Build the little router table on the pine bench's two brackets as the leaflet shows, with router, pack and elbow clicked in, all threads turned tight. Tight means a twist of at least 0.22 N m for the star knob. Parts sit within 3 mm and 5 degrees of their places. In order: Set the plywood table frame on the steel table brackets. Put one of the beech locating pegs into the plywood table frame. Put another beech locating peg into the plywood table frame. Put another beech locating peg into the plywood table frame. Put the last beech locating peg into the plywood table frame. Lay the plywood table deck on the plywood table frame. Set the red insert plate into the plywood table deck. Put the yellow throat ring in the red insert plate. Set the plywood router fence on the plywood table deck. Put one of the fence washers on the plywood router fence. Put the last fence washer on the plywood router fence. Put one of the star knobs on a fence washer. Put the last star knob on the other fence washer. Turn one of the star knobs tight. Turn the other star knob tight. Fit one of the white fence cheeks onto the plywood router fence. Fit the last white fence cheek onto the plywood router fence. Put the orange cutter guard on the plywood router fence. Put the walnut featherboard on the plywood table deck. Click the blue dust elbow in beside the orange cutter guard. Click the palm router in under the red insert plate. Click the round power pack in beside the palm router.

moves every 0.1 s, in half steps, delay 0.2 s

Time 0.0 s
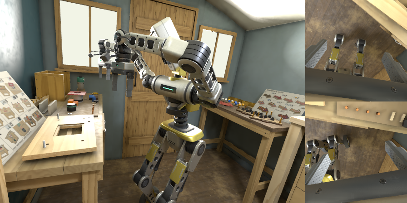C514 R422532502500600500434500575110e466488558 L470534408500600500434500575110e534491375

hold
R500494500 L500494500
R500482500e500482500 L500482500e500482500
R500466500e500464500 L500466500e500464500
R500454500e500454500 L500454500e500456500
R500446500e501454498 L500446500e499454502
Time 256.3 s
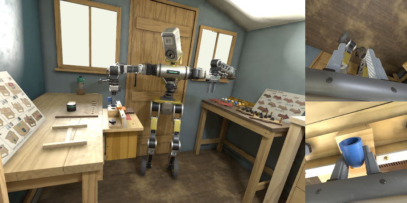C514 R443572485501600501469500595028e433517557 L616542531500600499415499448042e672504574

R500522500
R500518500
R500522500
R500530500
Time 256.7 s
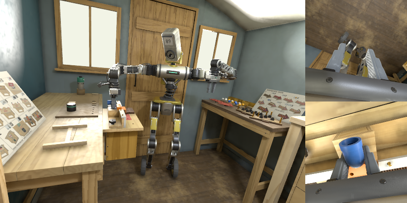C514 R443576485501600500469500595028e433518557 L616542531500600499415499448042e672505574

R500536500
R500542500
R499544502
hold
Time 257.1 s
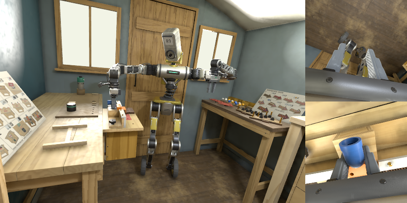C514 R443576485501600499470501595028e433518556 L617542532500600499415499448042e672505574

hold
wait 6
R500536500
R500526500
R500518500
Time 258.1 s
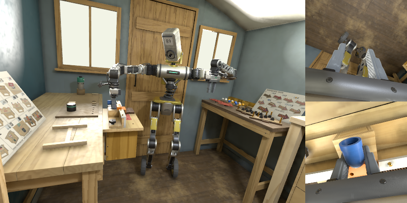C514 R443576485501600499470501595028e433518556 L617542532499600499415499448042e672505574

R500510500
R500504500
R500502500
R500500500
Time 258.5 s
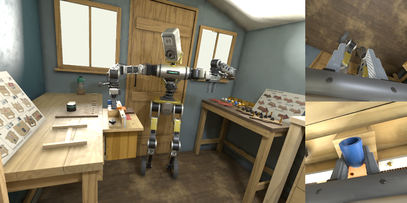C514 R443575485501600500469500595028e433518556 L616542531500600499415499448042e672505574

R500498500
hold
hold
hold
R500504500
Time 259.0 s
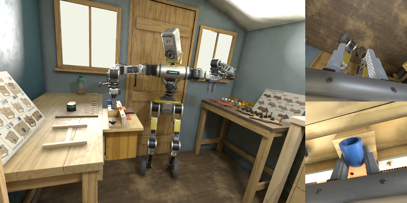C514 R443575485501600501469500595028e433518556 L616542531500600499415499448042e672505574

R500508500
R499508502
hold
R499506504
R497506503502500501500
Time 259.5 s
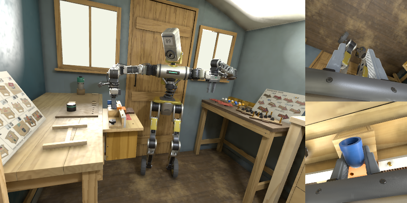C514 R443575485501600500469500595028e433518557 L616542531500600499415499448042e672505574

R496506499
hold
R499506497
R499506496
R501506496
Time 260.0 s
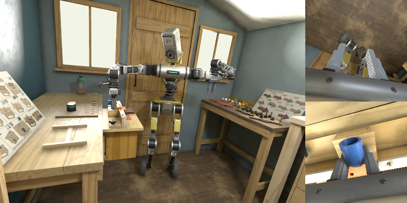C514 R443575485501600501469499595028e433518556 L616542531500600499415499448042e672505574

R503506499
R504506501
hold
R501506503
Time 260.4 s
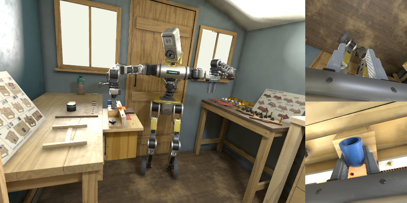C514 R443575485500600501469499595028e433518556 L616542531500600499415499448042e672505574

R499506504
hold
hold
hold
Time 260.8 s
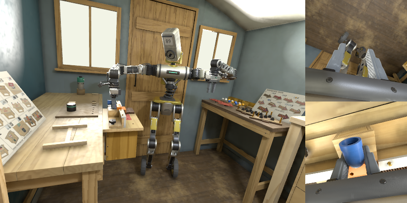C514 R443575485500600500469500595028e433518557 L616542531500600499415499448042e672505574

R499512502
R499516502
R500522500
R500526500
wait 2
